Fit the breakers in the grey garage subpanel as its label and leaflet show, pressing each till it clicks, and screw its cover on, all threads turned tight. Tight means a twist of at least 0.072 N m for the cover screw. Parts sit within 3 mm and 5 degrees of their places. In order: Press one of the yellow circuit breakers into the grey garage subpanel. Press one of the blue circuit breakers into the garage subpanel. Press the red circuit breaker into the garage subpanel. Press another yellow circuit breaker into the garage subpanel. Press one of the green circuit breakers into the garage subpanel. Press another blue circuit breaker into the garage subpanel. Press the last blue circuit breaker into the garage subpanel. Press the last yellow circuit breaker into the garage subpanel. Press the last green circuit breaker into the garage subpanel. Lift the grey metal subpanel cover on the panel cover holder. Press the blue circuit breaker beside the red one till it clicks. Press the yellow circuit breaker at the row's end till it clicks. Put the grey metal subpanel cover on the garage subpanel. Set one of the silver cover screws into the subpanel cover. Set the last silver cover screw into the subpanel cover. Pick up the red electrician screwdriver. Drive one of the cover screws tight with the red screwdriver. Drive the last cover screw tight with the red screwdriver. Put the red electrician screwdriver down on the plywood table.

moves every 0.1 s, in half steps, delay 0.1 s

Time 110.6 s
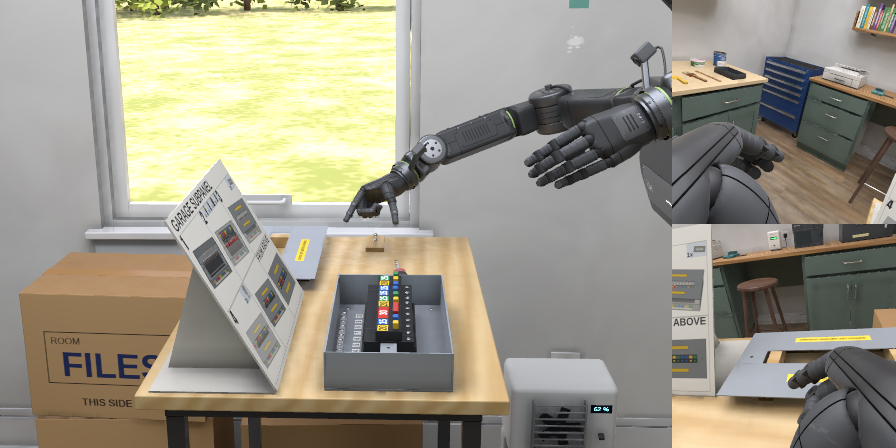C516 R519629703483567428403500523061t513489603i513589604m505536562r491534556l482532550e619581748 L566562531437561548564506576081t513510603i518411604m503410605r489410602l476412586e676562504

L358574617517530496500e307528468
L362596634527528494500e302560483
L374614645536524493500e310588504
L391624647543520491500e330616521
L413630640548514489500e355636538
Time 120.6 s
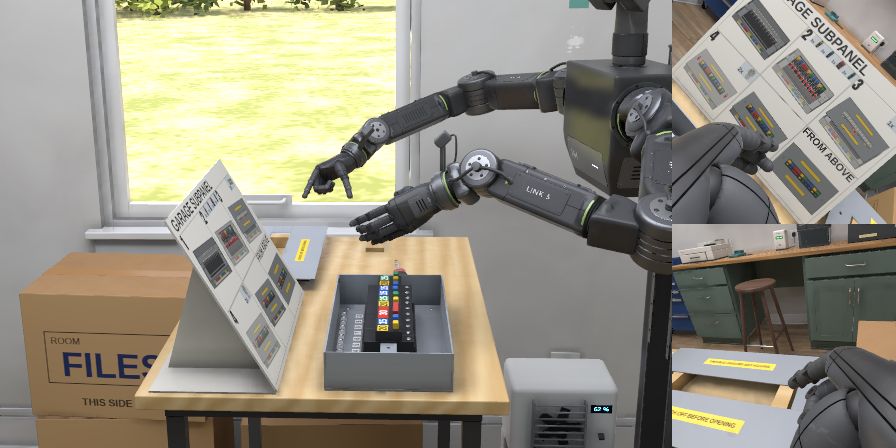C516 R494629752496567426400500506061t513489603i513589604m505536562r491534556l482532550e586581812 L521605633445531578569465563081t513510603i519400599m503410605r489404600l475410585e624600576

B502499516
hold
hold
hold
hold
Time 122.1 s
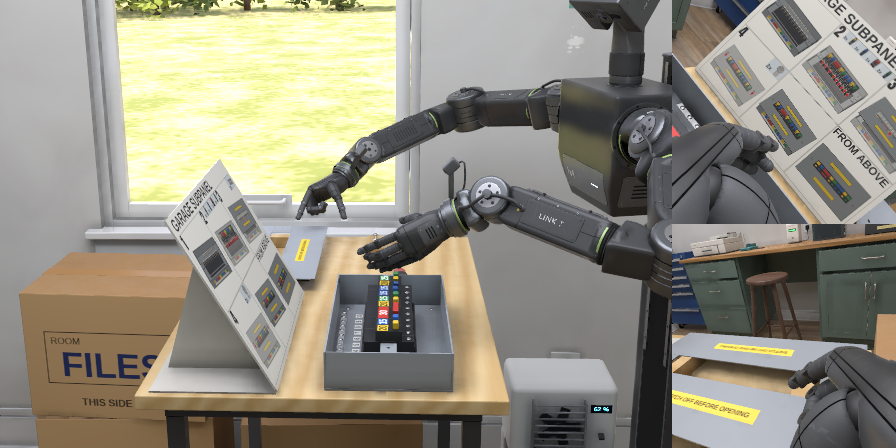C516 R493640747498567426400500503061t513489603i513589604m505536562r491534556l482532550e583592810 L522616630443531576568465565081t513510603i519400599m503410605r489404600l475410585e627611575

hold
hold
R495500506 L490502523
R488500513 L477502549499500499500
R480502525 L459504584498498496500
R475506531500502500500 L447504609
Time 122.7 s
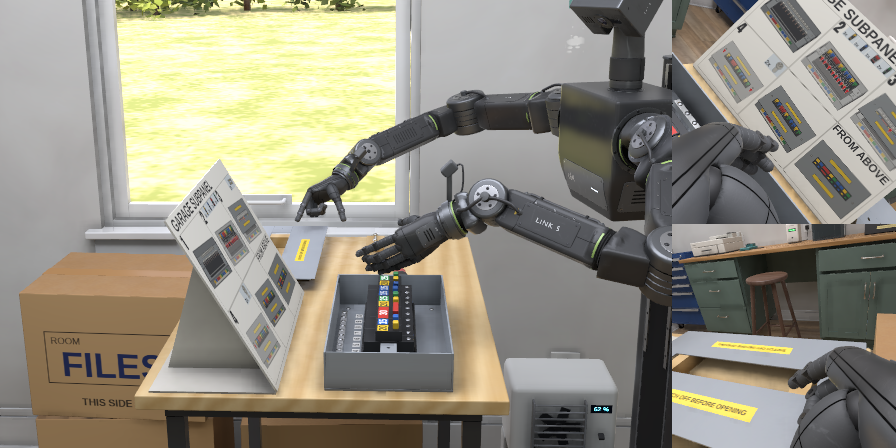C516 R492640748498567426400500503061t513489603i513589604m505536562r491534556l482532550e582593810 L521617632443532576568465565081t513510603i519400599m503410605r489404600l475410585e625613577

R468506538 L438506628498498496500e381554589
R464506543 L436508636497498497500e380544599
R460506550 L435514638496498496500e386534607
R457506553500504500500 L436522639e397528614
R457506550 L436532636497498494500e408524619
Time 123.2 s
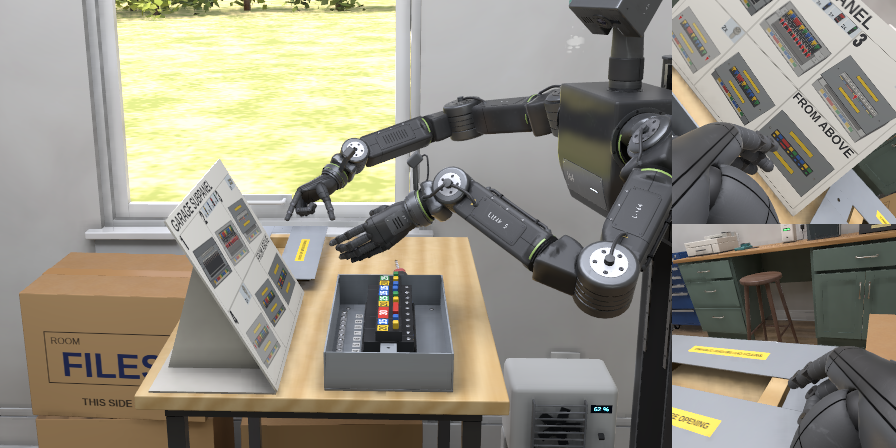C516 R485641755497567426400501504061t513489603i513589604m505536562r491534556l482532550e580596808 L509619655443534575566464566081t513510603i519400599m503410605r489404600l475410585e603623593

R460506547 L436540633497496494500e418520620
R464504543 L432548625494492495500e424512625
R469504537500502503500 L426554611488486495500e431502629
R474506528 L423554582483476492500e438490625
R478508521 L425550550477468493500e445478617
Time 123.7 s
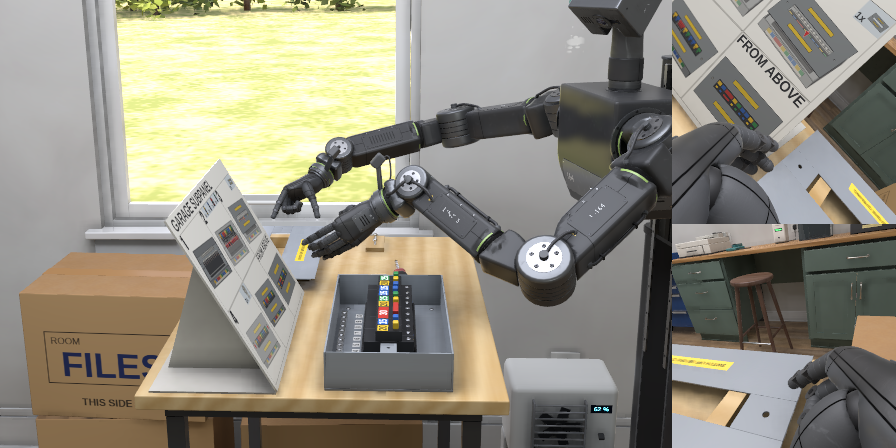C516 R477643765496566425400500505061t513489603i513589604m505536562r491534556l482532550e574600801 L493628683442540571561464571081t513510603i519400599m503410605r489404600l475410585e584626622

R484512512501502501500 L428544523474462493500e450470609
R486514509 L430542506474460493500e456462606
R490518505 L433538496477464493500e461456597
R493522502 L437534489478470494500e464448584
R494524497 L441532479486480495500e469446561
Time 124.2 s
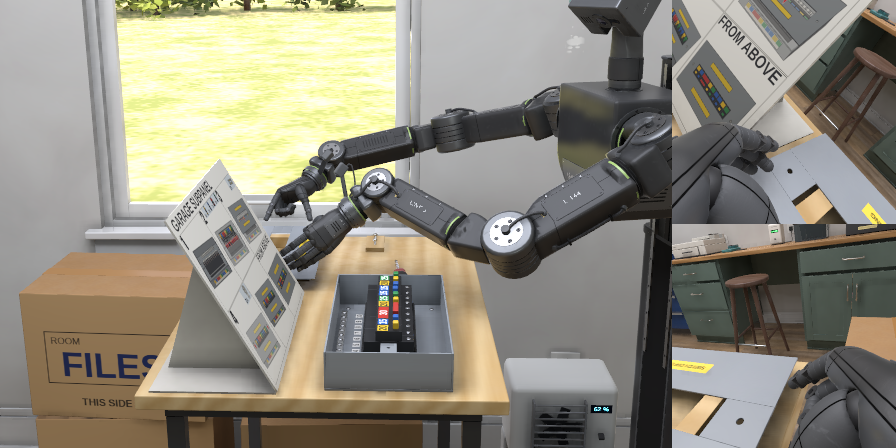C516 R473646768495567426400500506061t513489603i513589604m505536562r491534556l482532550e571602797 L478637687430553548541474587081t513510603i519400599m503410605r489404600l475410585e576619641

R497524494 L445530469491488498500e474450544
R497522492 L457534470e482460529
R497520492 L473540479e490474523
L488532486e495486514
R501506496 Le498492509
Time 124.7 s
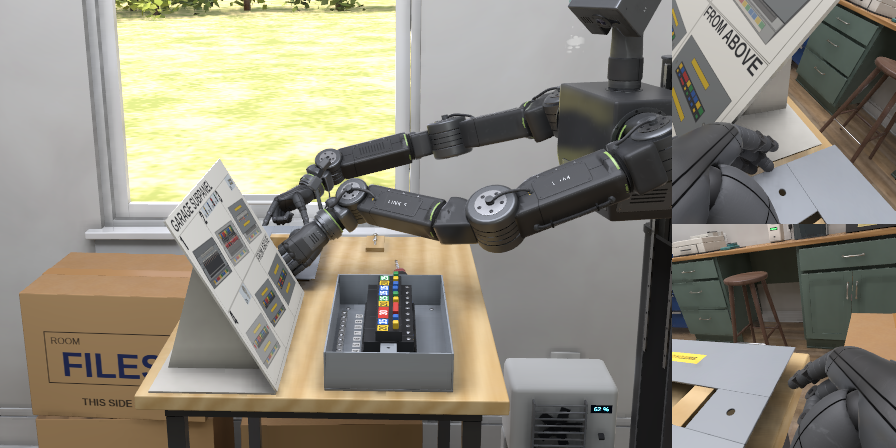C516 R472650768495567426400500506061t513489603i513589604m505536562r491534556l482532550e569605794 L469643684428557541535479591081t513510603i519400599m504410605r489404600l475410585e573613647

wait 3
Ll501500500
hold
hold
L504498496
R504494496 Ll499500500
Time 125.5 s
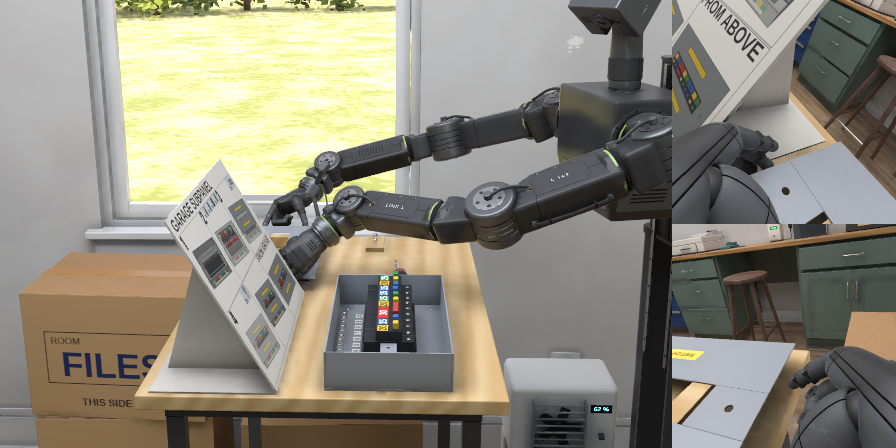C516 R471651768495567426400500506061t513489603i513589604m505536562r491534556l482532550e569605793 L468646683428557541535479591081t513510603i519400599m503410605r489404600l476410584e572612647

L503498494l498500500
Lm499501500l499500500
hold
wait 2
R504500493 L507496501504504501500m501499500
R504502487 L510494504507508501500m502498500
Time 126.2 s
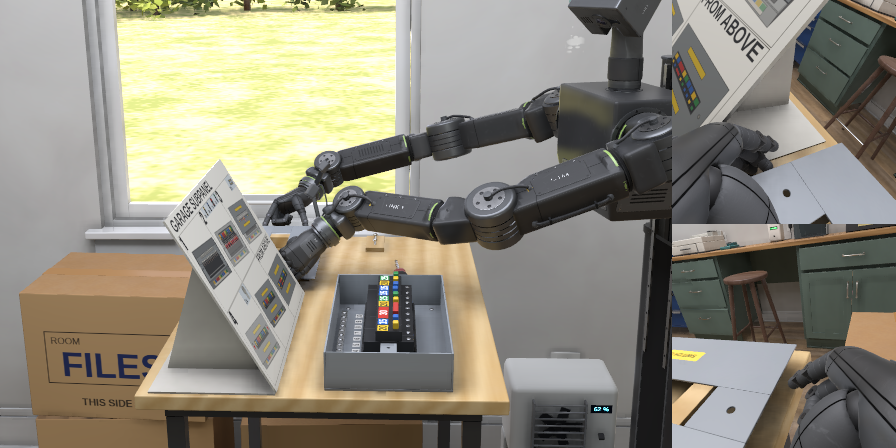C516 R471651767495567426400500506061t513489603i513589604m505536562r491534556l482532550e569605793 L468646683428557541535478591081t513510603i519400599m502411605r489404600l476411585e572612647

R503502481 L512492505511514502500e501504469
R502502477 L512492505514518502500m500499500
R503500479 L512494505514518502500m499501500l500498499
R502500480 L510494504513516501500l500498498
R503498484 Ll500497498
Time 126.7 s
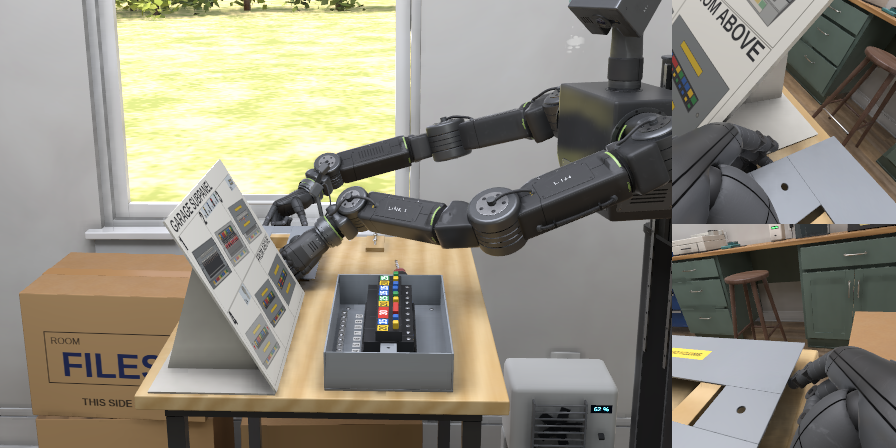C516 R471652764495567426400500506061t513489603i513589604m505536562r491534556l482532550e569605793 L470645684431553550542473586081t513511603i519400599m504410605r489404600l476411585e573613641

L504496501506508500500
R504494490 L504494501l499500500
R504488490 L504490498504504501500m501501500l500503502
R504484490 L504484498m502502500l500506504
R504480493i502499501 L504482498m503504501
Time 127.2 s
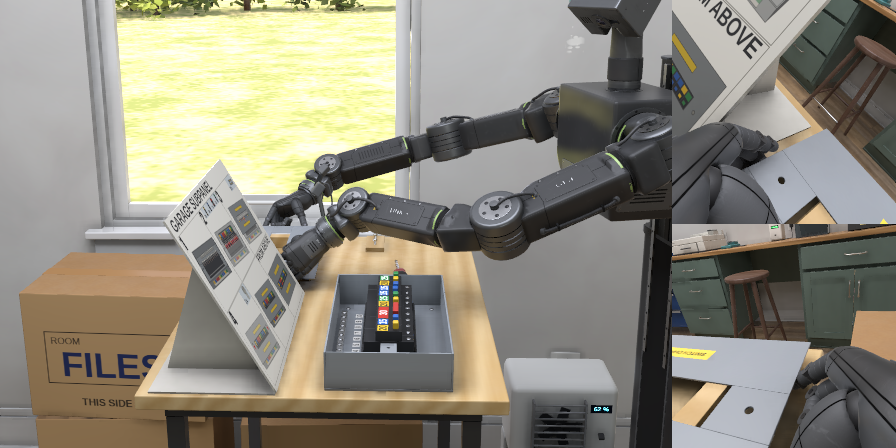C516 R471652763495567426400500507061t512489603i511590603m505536562r491534556l482532550e569605793 L470644684435551556547469583081t513511603i519400599m502408605r489404600l475409584e574614637

L504482501m504506501l500505503
R505484494t502500500i503498501 Lm504507502l501505503
Rt503500500i504498501 Lm505508501l501502501
R504490493 Ll502500500
Rt504500500 Ll501497498
